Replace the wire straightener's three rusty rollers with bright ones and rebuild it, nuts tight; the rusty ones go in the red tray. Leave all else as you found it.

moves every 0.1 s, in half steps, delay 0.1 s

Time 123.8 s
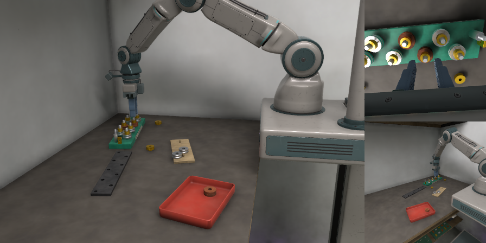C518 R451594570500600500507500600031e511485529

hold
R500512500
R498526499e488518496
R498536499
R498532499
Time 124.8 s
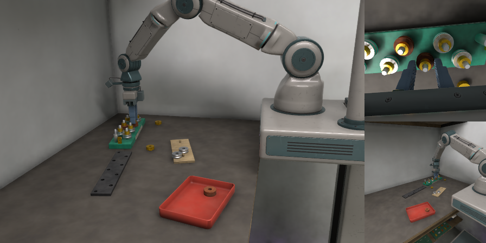C518 R451601570500600500507500600030e509490530

hold
hold
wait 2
R500474500
R503448499
R517436497
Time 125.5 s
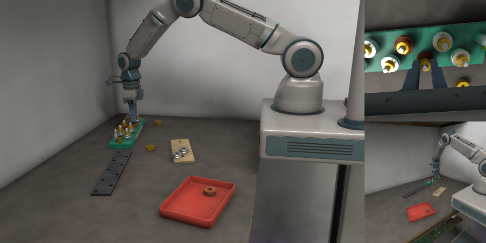C518 R451598570500600500507500600018e509489529

R536450496
R556480495
R565512495
R554552496
R531580496
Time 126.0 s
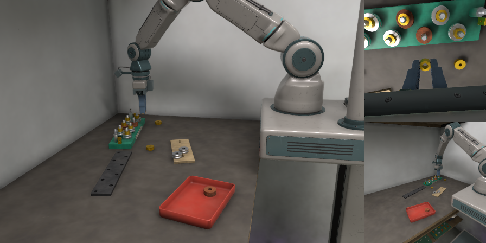C518 R462592569500600500507500600018e516478528

R513586497
R504572500
R502546501
R500528500500500500513
R500512500
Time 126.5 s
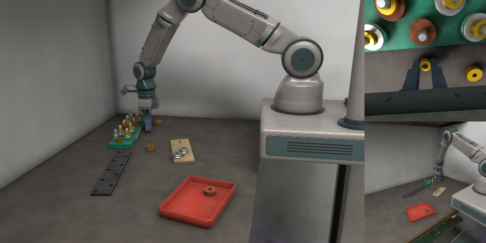C518 R465610569500600500507500600018e511485531

R500504500
hold
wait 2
R500486500
R500468500500500500514
R500440500e516464481
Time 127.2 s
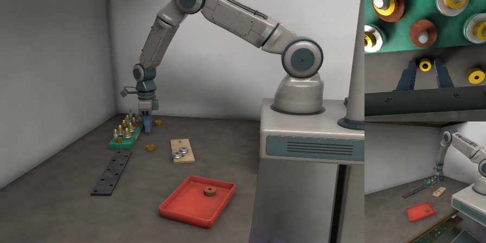C518 R465610568500600500507500600031e511486532

R497420501
R481412502
R462424503
R441458506
R432494506
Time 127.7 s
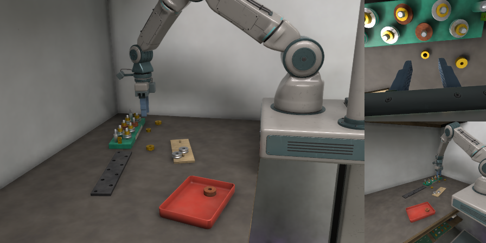C518 R461592569500600500507500600045e516477528

R448522505
R471528503
R493518501
R497506501
hold
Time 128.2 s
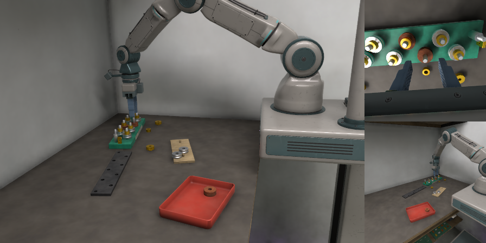C518 R451594570501600500507500600045e511486529

hold
hold
R501520498
R501540498
R502554501
R499548502
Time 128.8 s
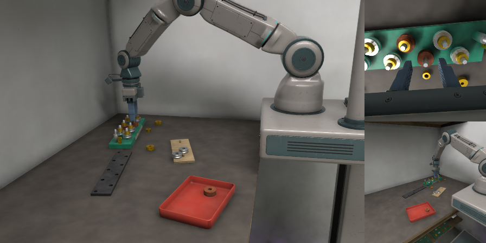C518 R451599570500600500507500600045e509488529

R500530500
hold
R500500500
R502500501502500501460
R502500501502500501460
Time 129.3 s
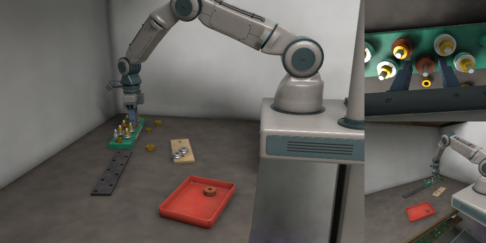C518 R451604570500600500507500600045e508492531

R500500500500500500460
hold
R500500500500500500465
hold
hold
hold
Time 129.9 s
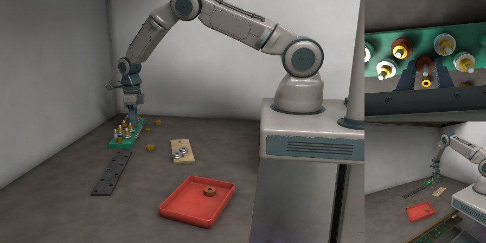C518 R451604570500600500507500600031e508491530

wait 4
R500486500
R500470500
R500448500
R502432496
R507416486500494500500
R515414467500488500500e530442468
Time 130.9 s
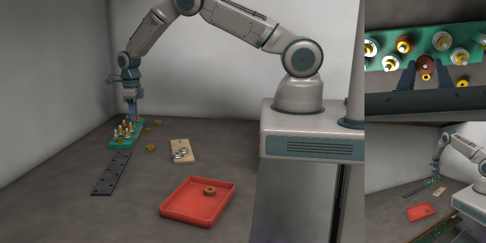C518 R451597570500600500507500600031e510487529

R528436436500482500500
R541476411498482499500
R545496397498482499500
R549500395501484498500
R547500394501484498500
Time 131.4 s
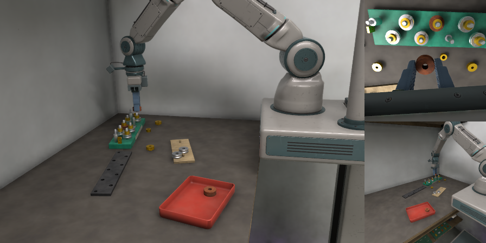C518 R458585553499600500493500600031e519472519

R547500394500484500500
R546500396498484499500
R547498394498484499500
R547500394500486500500
R547500394500486500500
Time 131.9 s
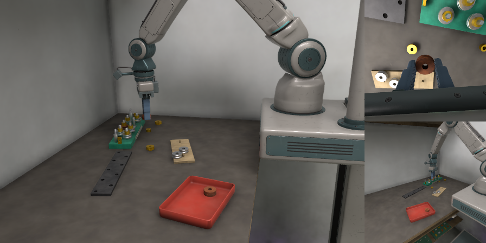C518 R470585526500600500479500598031e527462506

R546500396500484500500
R546498396498484499500e533482449
R547498394498484499500
R547498394500484500500
R546500396500484500500
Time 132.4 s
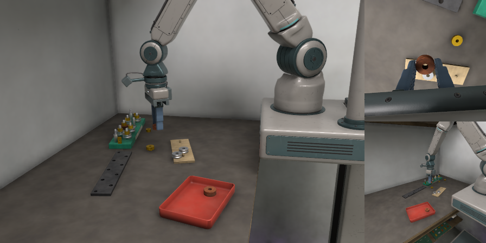C518 R482585499500600500466500594031e536457493

R546500396500484500500
R547500394500484500500
R547500394500484500500
R546498396498484499500
R546498396498484499500
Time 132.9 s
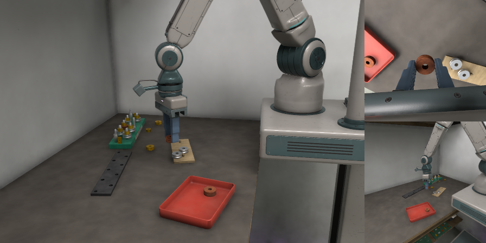C518 R494585472500600501453499588031e544454482

R547498394500484500500
R547502394500484500500
R545510397500484500500
R542524405498484499500
R533552427498482499500
